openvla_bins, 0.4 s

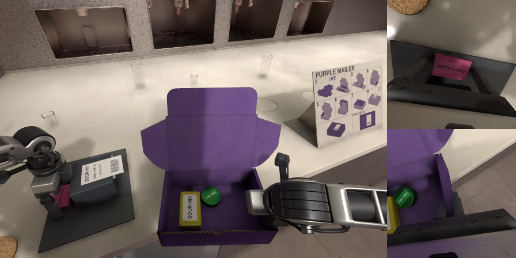R 169 192 469, -1 38 92, 100 -1 1, 9. L -394 199 532, -13 81 57, -33 -58 74, 106. Base. Head -1 38. Camera 510, 0 -79 -62

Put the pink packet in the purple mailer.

128 128 128 128 128 128 0 128 127 127 128 128 128 160 128 128 128 128 128
